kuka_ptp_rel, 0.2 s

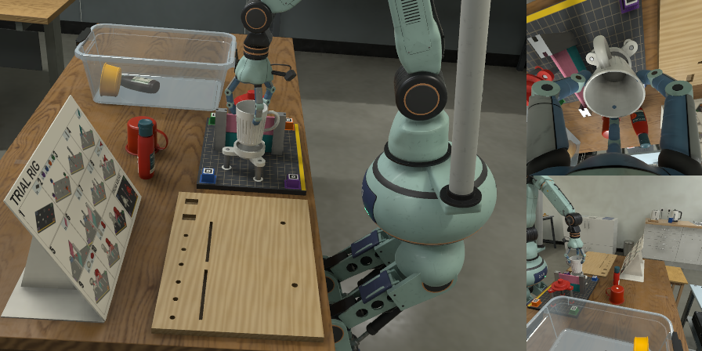R joints 8 4 121 2 45 -55, 357 -52 181, 0 0 -100, 70 71 0, 71, tips 0 -44 146, 38 21 146, -37 21 146. Torso joints 204. Base. Camera 389 1365 862, -5 -85 -52, -100 0 8

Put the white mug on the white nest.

PTP_REL {A1 0.04, A2 0.21, A3 0.11, A4 0.03, A5 -0.31, A6 -0.07}
GRIP(55.8)
